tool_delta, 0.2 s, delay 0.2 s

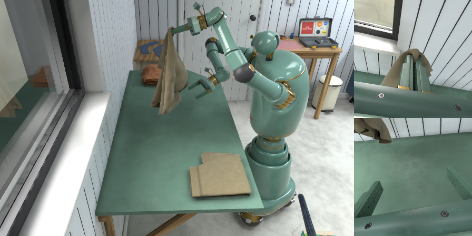R 102 850 1571, -86 39 -32, -35 0 94, 110. L -13 420 1380, -95 30 -2, -3 -1 100, 3. Base. Camera 1039, 0 55 83, 100 0 0

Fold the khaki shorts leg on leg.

R494460517505514499500 L501508499500501500502 B500500500
